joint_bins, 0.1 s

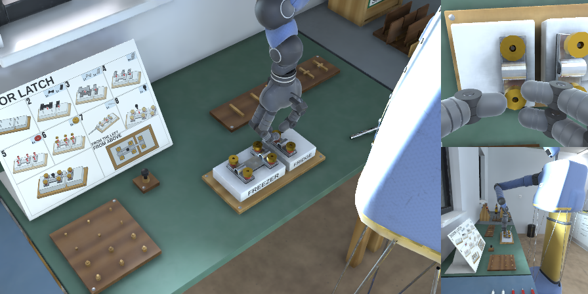R joints 74 50 -111 127 -68 -28 99, 478 -247 75, 0 0 -100, 45 90 0, 12, tips 0 -19 158, 15 16 159, -15 15 160. Torso joints 878. Base. Camera 48 766 1111, 36 -61 -71, -86 -52 1

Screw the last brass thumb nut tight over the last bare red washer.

126 129 131 127 127 130 156 0 128 128 128 128 128 128 128 128 128 128 128 128 128
